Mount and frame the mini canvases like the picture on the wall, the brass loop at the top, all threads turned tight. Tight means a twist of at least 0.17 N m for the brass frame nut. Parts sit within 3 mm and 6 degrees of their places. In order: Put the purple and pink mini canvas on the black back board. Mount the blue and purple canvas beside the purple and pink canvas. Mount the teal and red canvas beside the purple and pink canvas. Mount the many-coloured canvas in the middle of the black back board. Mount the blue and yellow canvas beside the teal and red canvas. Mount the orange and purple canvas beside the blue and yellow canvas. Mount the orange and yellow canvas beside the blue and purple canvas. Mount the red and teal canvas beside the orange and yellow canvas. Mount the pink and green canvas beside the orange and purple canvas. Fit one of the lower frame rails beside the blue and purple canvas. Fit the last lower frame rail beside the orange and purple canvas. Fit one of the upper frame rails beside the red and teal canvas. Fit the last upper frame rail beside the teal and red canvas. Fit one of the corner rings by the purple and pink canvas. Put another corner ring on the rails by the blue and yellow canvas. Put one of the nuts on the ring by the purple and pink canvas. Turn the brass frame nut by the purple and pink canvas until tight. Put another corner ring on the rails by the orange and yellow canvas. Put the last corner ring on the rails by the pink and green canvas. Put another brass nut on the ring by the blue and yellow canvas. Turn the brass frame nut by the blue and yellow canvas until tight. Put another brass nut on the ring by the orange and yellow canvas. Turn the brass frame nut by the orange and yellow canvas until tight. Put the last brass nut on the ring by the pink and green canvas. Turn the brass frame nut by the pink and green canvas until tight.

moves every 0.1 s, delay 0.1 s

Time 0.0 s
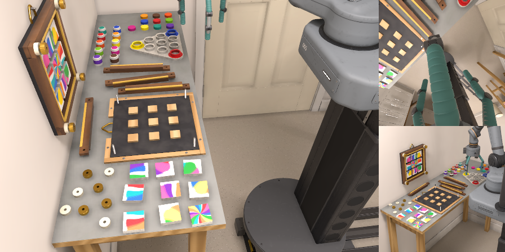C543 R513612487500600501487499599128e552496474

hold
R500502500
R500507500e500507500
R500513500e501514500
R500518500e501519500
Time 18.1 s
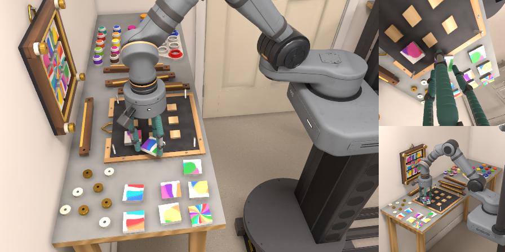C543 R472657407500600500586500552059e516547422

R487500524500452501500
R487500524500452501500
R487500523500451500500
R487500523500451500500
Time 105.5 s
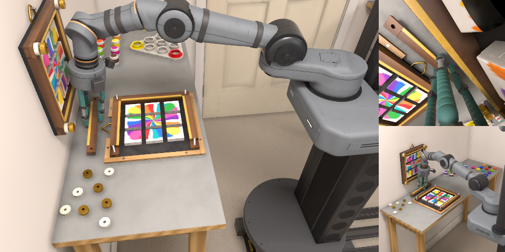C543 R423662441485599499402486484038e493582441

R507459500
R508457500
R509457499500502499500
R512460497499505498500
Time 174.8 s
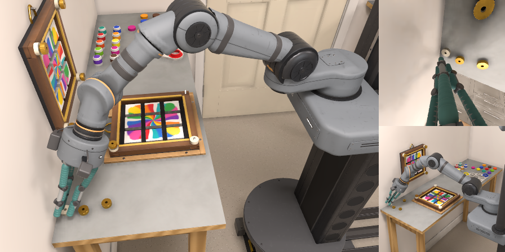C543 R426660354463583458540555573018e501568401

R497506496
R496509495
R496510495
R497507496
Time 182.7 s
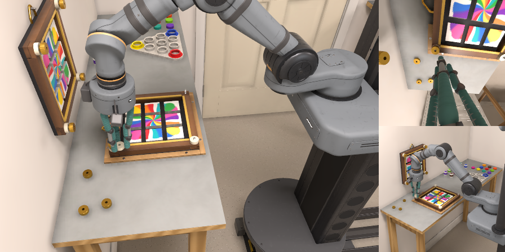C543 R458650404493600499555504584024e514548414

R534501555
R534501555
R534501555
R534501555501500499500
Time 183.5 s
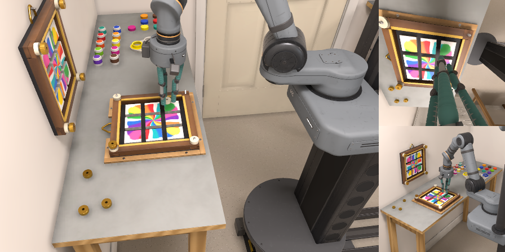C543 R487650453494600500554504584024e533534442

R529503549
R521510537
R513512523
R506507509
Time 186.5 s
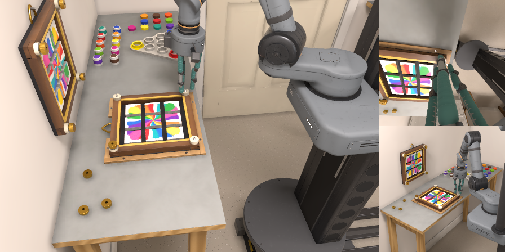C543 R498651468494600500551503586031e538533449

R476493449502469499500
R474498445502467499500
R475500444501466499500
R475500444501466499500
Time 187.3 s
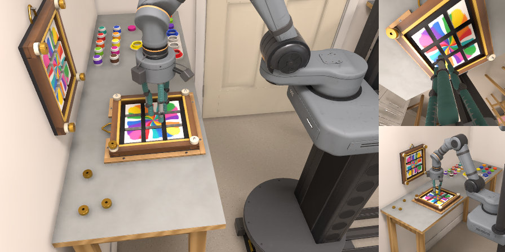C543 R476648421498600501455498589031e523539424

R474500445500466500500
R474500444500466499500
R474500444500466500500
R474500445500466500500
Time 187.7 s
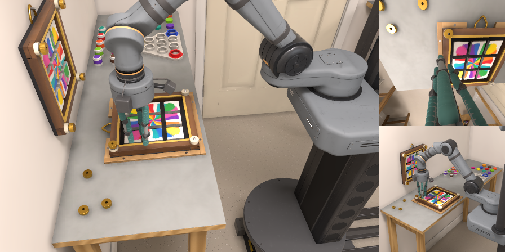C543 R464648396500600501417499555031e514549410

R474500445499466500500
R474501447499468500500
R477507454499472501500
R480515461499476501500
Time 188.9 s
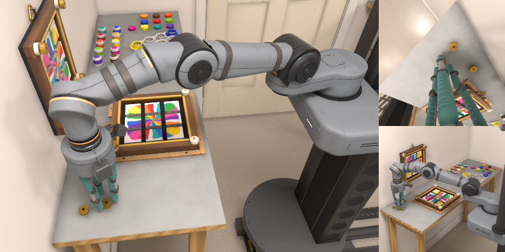C543 R449661363500600501401500488031e501581389

R499504501
R499508501
R499511501
R499511500
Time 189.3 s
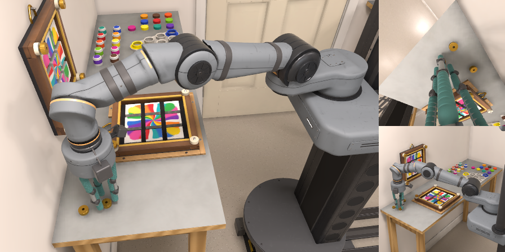C543 R448663364500600500401500488031e501582389

R500508500
R500505500
hold
hold
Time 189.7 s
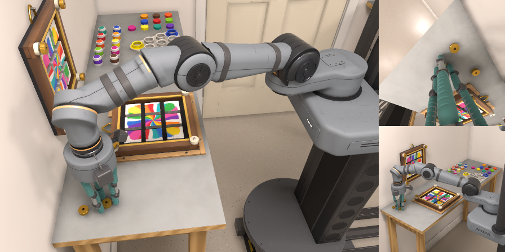C543 R448666364500600500401500488031e500583389

R500500500500499500482
hold
hold
hold
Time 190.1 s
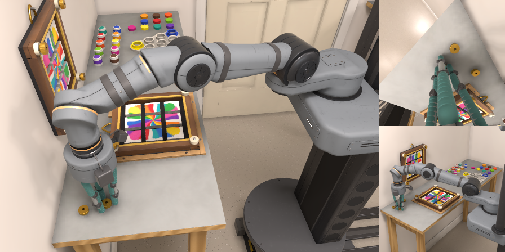C543 R448666364500600500401500487023e500583389

hold
hold
hold
hold
R500486500
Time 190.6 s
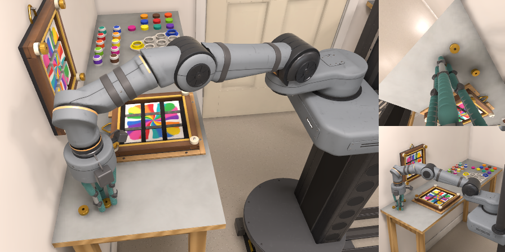C543 R448666364500600500401500487022e500583389

R501471500
R508463505500496500500
R515464513501490500500
R524476522500484500500
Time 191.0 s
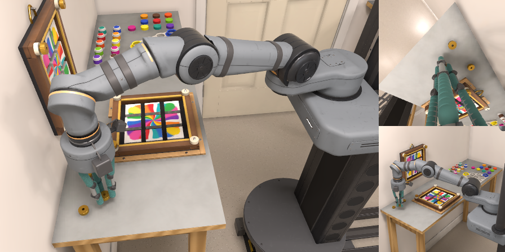C543 R450654365500600500401500483022e504571392

R532491528500480499500
R538498533500477499500
R542500537501474499500e525465534
R545500539501472499500
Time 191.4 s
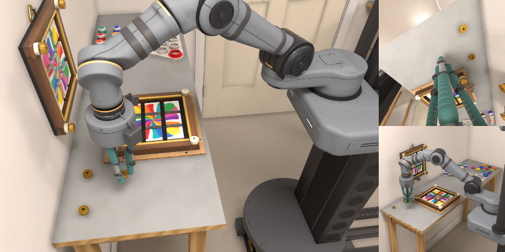C543 R464650377499600500412499453022e515551405

R546500540500471498500
R546501539501472498500
R545501539501472498500
R545501539501471498500
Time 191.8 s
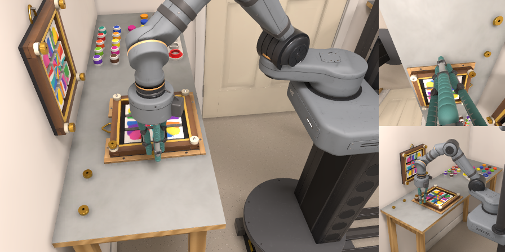C543 R484650394498600500440499420022e528540420

R545500540501471498500
R538504534501476498500
R527511524501483499500
R516512513501490499500
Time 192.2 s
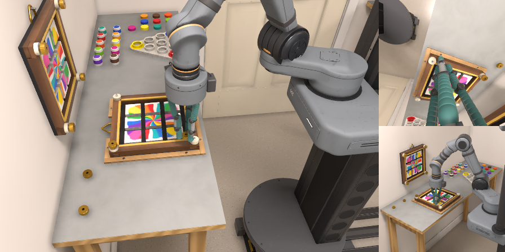C543 R501651410499600500476500403022e538535430

R506506505
R501501501500499499500
hold
hold
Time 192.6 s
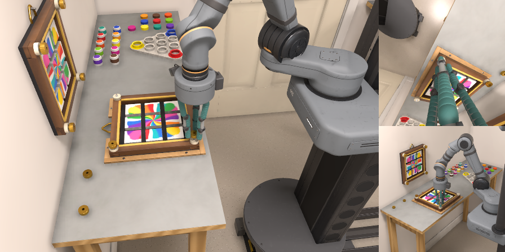C543 R504653412500600500482500402022e538535431

hold
R500501500
R500503500
R500504500
R501504500
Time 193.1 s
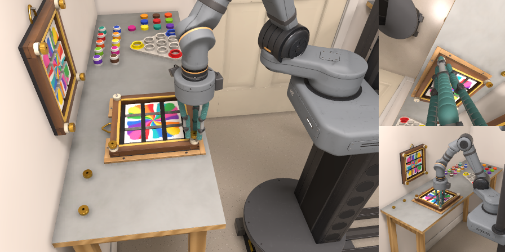C543 R504654412500600500482500402022e537535430

R500504500
R500504500
R500503500
R500500500
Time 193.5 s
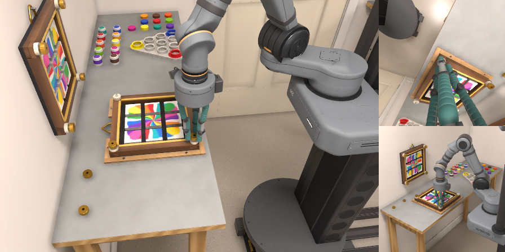C543 R504656412500600500482500402022e536536430

hold
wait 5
R500500500500515500500
R500501500500535500500
R500501500500546500500
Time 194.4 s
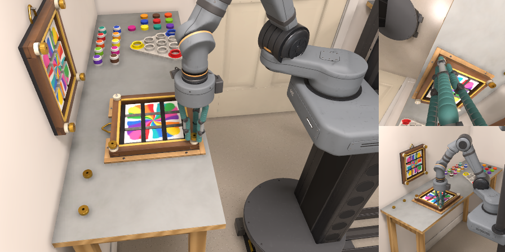C543 R504656412500600500466500406022e536535430

R500501500500549500500
R500501500500549500500
R500501500501549500500
R500501500501546500500
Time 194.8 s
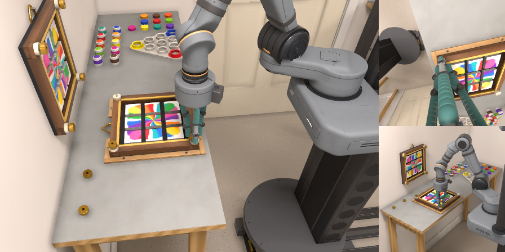C543 R504656412500600500412500453022e536535428

R500501500500534500500
R500501500500522500500
R500501500500517500500
R500501500500517500500
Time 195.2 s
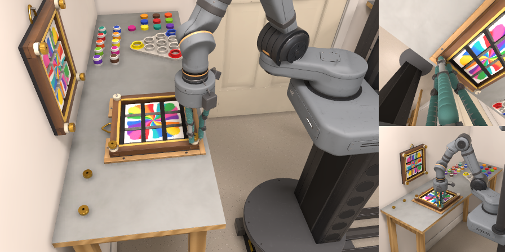C543 R504656412500600501400500499022e536534428

R500501500500517500500
R499501500500516500500
R499501500500524500500
R499501500500538500500
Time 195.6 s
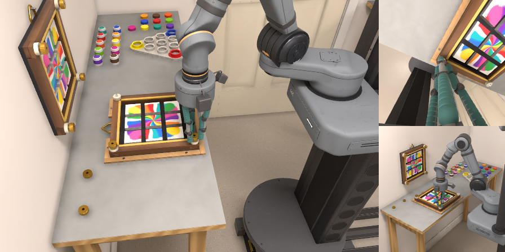C543 R504656412500600500403500526022e536534427

R499501500500547500500
R499501500500549500500
R499501500500549500500
R499501500501549500500
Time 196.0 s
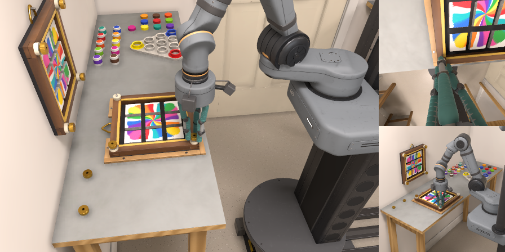C543 R504656412500600500442500582022e536534425

R499501500501547500500
R499501500500535500500
R499501500500523501500
R499501500500518501500
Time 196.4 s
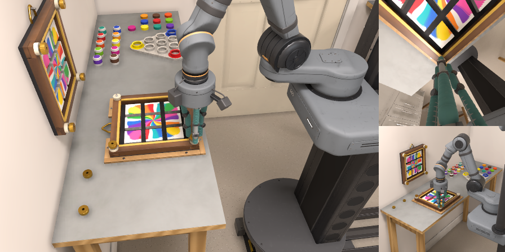C543 R504656412500600501503499600022e536533423

R499501500500516500500
R499501500500516500500
R499501500500516500500
R499500500500524500500
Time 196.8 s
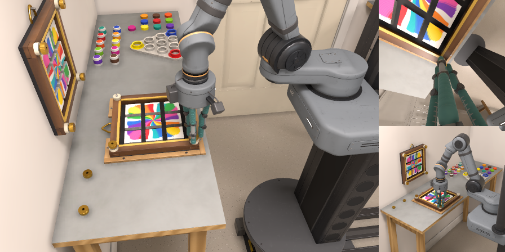C543 R504656412500600500525499597022e536533423

R499501500500537501500
R499501500500546501500
R498501500500548500500
R498501500500549500500
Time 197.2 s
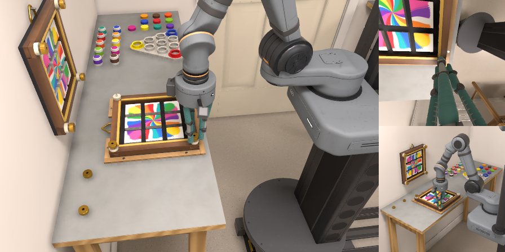C543 R504656412500600500579500561022e536533421

R499501501500549500500
R499501501500549500500
R499501501501549500500
R499501501501549500500
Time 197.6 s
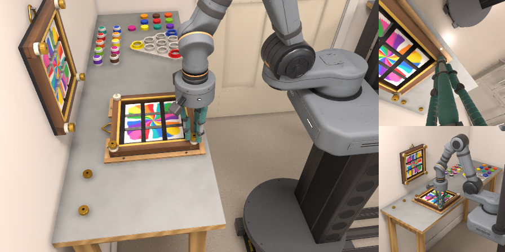C543 R504656412500600500600500500022e536533418

R499501501500549501500
R499501501500549501500
R499501501501538500500
R499501500501519500500
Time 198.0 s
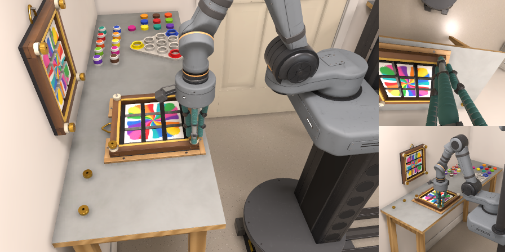C543 R504656412500600500575500434022e537533416

hold
hold
R499501501500491500510
R499501501500481500509
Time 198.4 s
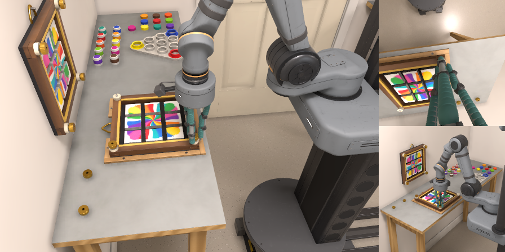C543 R504656412500600501569500428022e537533416

R499501500500466500500
R500500500500452500500
R500500500500445500500
R500500500500445500500
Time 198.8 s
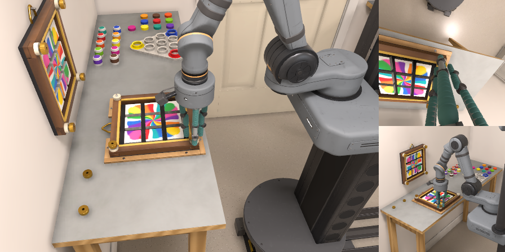C543 R504656412500600501597500477031e536533417

R500500500500445500500
R500500500500445500500
R500500500500445500500
R500500500500445499500
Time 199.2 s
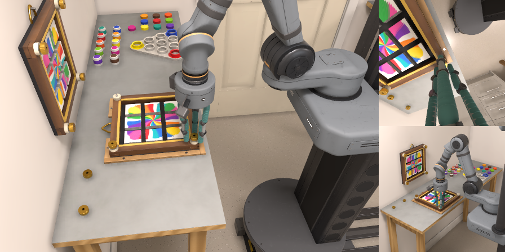C543 R504656412499600501582500557031e536533420

R500500500500446499500
R500500500499445499500
R501500500499445500500
R501500501500445500500
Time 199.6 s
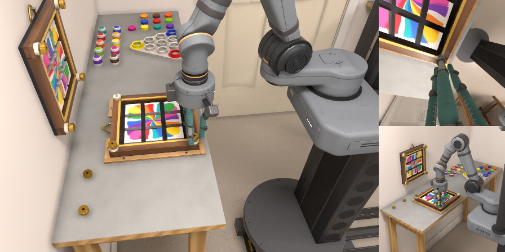C543 R504656412500600501512499599031e536533423

R500500500500445500500
R500500500500445499500
R500500500500446499500
R500500500500445500500
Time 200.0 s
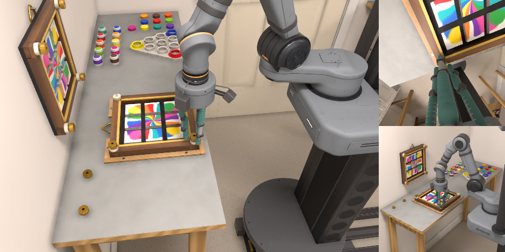C543 R504656412500600501435499576031e536534425

R500500500499445500500
R500500500500445499500
R500500500500445499500
R500500500500445500500
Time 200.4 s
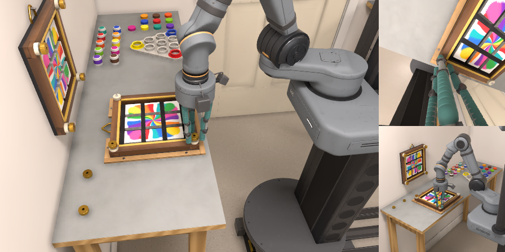C543 R504656412500600501400500502031e535534427

R500500500500445500500
R500500500500445500500
R500500500500445500500
R500500500500450499482
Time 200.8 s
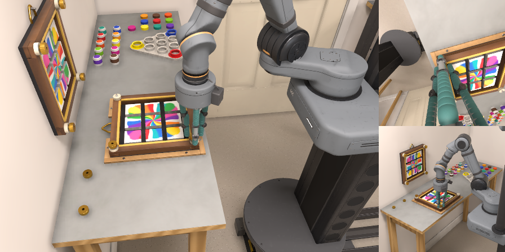C543 R504656412500600501431500427031e536535428

R500500500500476499500
R500500500500507500500
R500500500500533501500
R499500500500549500500
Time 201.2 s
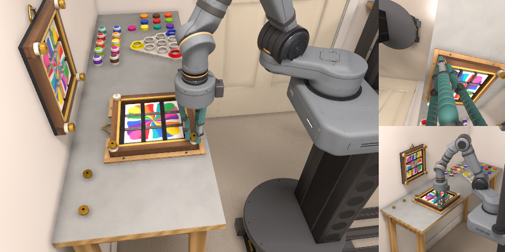C543 R504656412500600501447501415022e536535428

R499500500500555500500
R499500500500557500500
R499500500500557501500
R500500500500556501500
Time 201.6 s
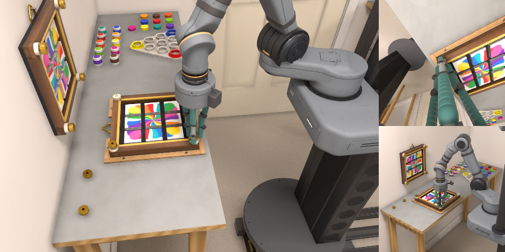C543 R504656412500600501401500483022e535534427

R500500500500556500500
R500500500500557500500
R500500500500557500500
R500500500500557500500
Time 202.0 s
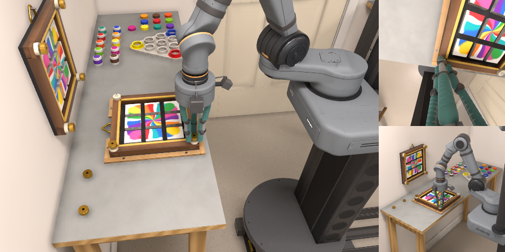C543 R504656412500600501423499563022e535534425

R500500500500557500500
R500500500500556500500
R500500500500556500500
R500500500500557500500
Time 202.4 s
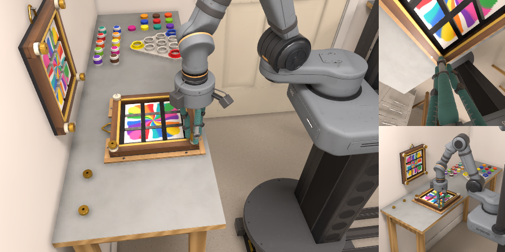C543 R504656412500600501497499600022e535533422

R500500500500557501500
R500500500500556500500
R500500500500556500500
R499500499500557500500
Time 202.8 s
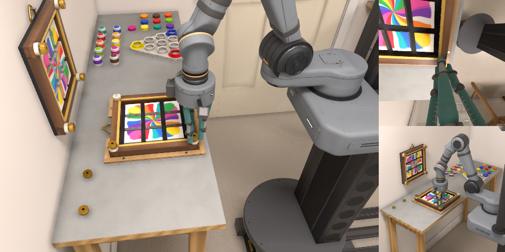C543 R504656412500600500574500567022e536533420

R499500499500557500500
R499500499501556500500
R499500500501556500500e501500496
R499500500500557501500
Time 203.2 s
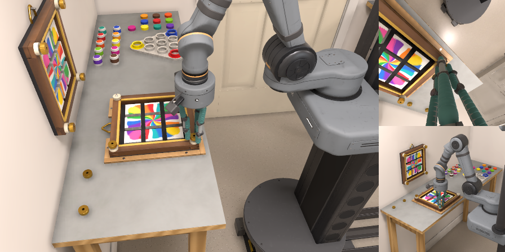C543 R504656412500600501599500488022e536533417

R499500500500557501500
R499500500500552500500
R499500500500532500500
R499500500500512500500
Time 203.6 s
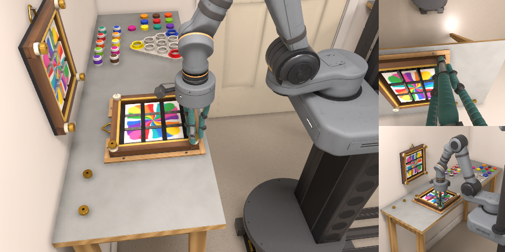C543 R504656412500600500561500421022e537533415

hold
hold
R499500500501491500510
R499500500501481500509
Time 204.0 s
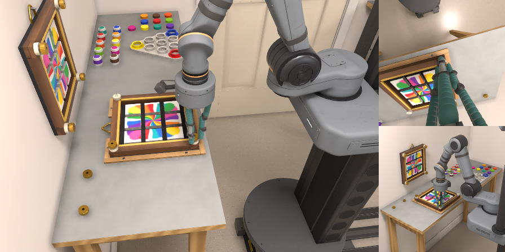C543 R504656412500600500558500419022e537533415

R500500500500466500500
R501500500499451500500
R501500500500445500500
R500500500500444500500
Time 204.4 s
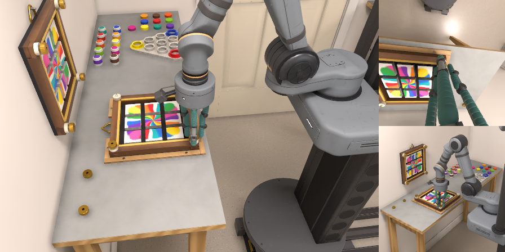C543 R504656412500600501594501465031e537533417

R500500500500444499500
R500500501500444499500
R500500500500443500500
R500500500499443500500
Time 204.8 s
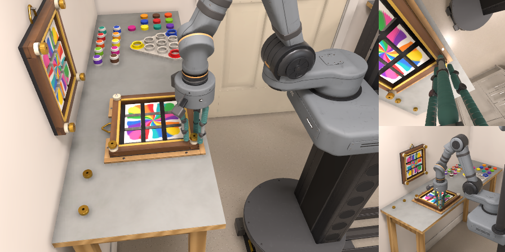C543 R504656412500600501588500548031e536533419

R501500500499444499500
R500500500500444499500
R500500500500444500500
R500500500500444500500
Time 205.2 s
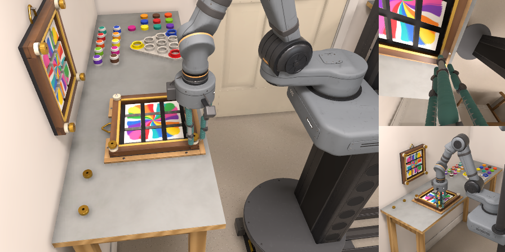C543 R504656412500600501521499598031e536533422

R500500500499444499500
R500500500499444499500
R500500500500444500500
R500500500500444500500
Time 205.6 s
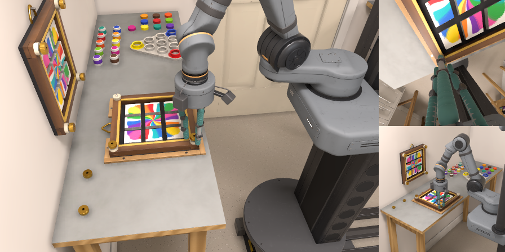C543 R504656412500600501440500580031e536534425

R500500500500444500500
R500500500500443500500
R500500500500443500500
R500500500500444499500
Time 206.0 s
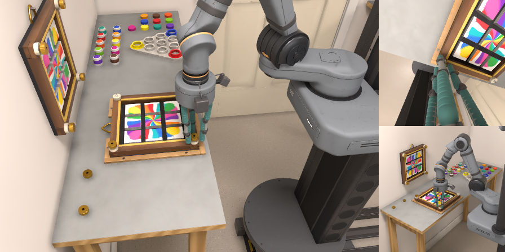C543 R504656412499600501400499507031e536534427

R500500500500444499500
R500500500500444500500
R500500500500444500500
R500500500500449500482
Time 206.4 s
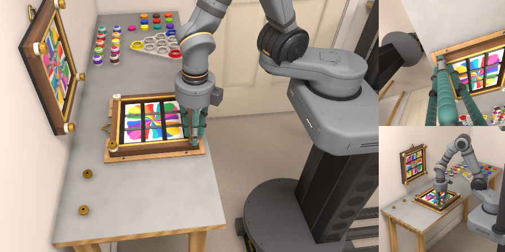C543 R504656412500600501437500423031e536535428

R500500500500475500500
R500500500500506500500
R500500500500532500500
R501500500500549500500
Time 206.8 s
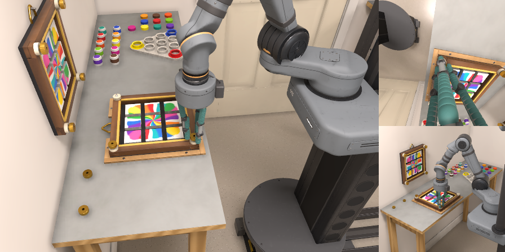C543 R504656412500600501445500417022e536535428

R501500500500556500500
R501500500500556500500
R500500500500556500500
R500500500500557500500
